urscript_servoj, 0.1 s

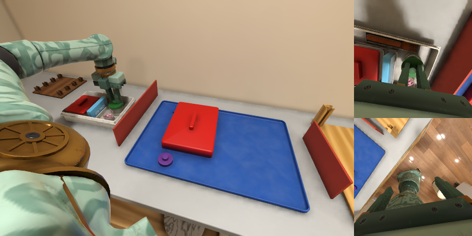R joints 138 40 -94 114 -95 119 -145, 382 -153 293, 0 0 -100, 0 -100 0, 110. L joints 73 102 -75 80 126 -95 44, 310 683 62, 1 0 -100, 61 -79 1, 18. Torso joints 275. Base. Head 52 40. Camera 144 65 460, 48 60 -64, 78 -62 0
servoj([2.4103, 0.6991, -1.6413, 1.9936, -1.6663, 2.0822, -2.5358]) # right
rq_move(0) # right
servoj([1.2754, 1.7757, -1.3072, 1.3940, 2.2036, -1.6514, 0.7708]) # left
rq_move(213) # left
set_torso([0.275])
set_base([0.000, 0.000, 0.0000])
set_head([0.8995, 0.7003])

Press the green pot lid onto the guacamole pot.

servoj([2.4120, 0.6944, -1.6405, 1.9900, -1.6657, 2.0840, -2.5354]) # right
servoj([1.2726, 1.7707, -1.3106, 1.3839, 2.2100, -1.6536, 0.7650]) # left
rq_move(175) # left
set_base([0.000, 0.000, -0.0002])
